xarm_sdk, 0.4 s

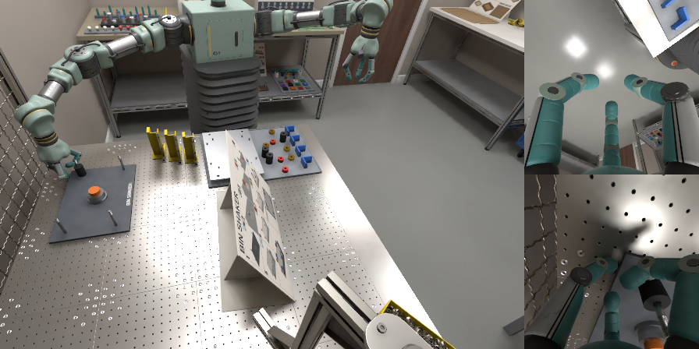R 405 -709 15, 0 0 -100, 42 91 0, 9, tips 0 0 146, 16 10 108, -16 10 108. L 556 364 296, 0 0 -100, -35 -94 0, 37, tips 0 27 146, 23 -13 147, -23 -13 146. Base. Camera 1354 -430 767, -64 34 -69, 42 91 6
right.set_servo_cartesian([404.5, -708.9, 14.7, -179.9, 0.1, 155.4])
right.set_gripper_position(55)
right.move_thumb(0.0, 0.1, 146.5)
right.move_index(16.3, 9.5, 108.4)
right.move_middle(-16.3, 9.6, 108.0)
left.set_servo_cartesian([555.5, 363.9, 295.7, 179.8, 0.0, -20.5])
left.set_gripper_position(222)
left.move_thumb(0.0, 26.5, 146.2)
left.move_index(22.9, -13.3, 146.7)
left.move_middle(-23.0, -13.3, 146.2)
base.move(0.0, 0.0, 0.0)

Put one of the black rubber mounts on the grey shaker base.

right.set_servo_cartesian([414.1, -691.5, 14.0, -179.9, 0.1, 155.4])
right.move_thumb(0.0, -0.6, 146.6)
right.move_index(16.3, 9.5, 108.5)
right.move_middle(-16.3, 9.7, 108.0)
left.set_servo_cartesian([555.5, 363.4, 295.8, 179.8, 0.1, -20.5])
left.move_index(22.4, -12.7, 146.5)
left.move_middle(-23.0, -13.4, 146.2)
base.move(0.0, -0.1, 0.0)
